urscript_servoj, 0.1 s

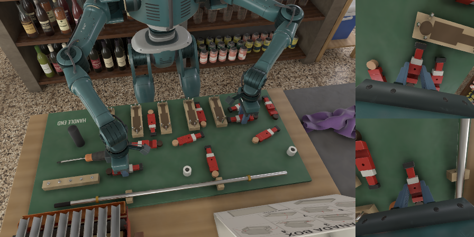R joints 77 30 -85 52 -98 81 -63, 605 -273 850, 1 0 -100, 100 -8 1, 29. L joints 81 42 -97 91 -97 77 -45, 495 210 851, 1 0 -100, -100 8 -1, 29. Torso joints 391. Base. Camera 1049 -197 1655, -60 15 -79, 24 97 0
servoj([1.3437, 0.5219, -1.4902, 0.9102, -1.7130, 1.4187, -1.1017]) # right
rq_move(187) # right
servoj([1.4141, 0.7338, -1.6854, 1.5898, -1.6993, 1.3492, -0.7770]) # left
rq_move(187) # left
set_torso([0.391])
set_base([0.000, 0.000, 0.0000])

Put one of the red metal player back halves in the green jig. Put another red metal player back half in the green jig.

servoj([1.3841, 0.5977, -1.4839, 1.0502, -1.7014, 1.4724, -1.1368]) # right
rq_move(252) # right
servoj([1.4780, 0.7473, -1.6517, 1.6267, -1.6531, 1.4262, -0.7746]) # left
rq_move(255) # left
set_base([0.000, 0.000, 0.0001])
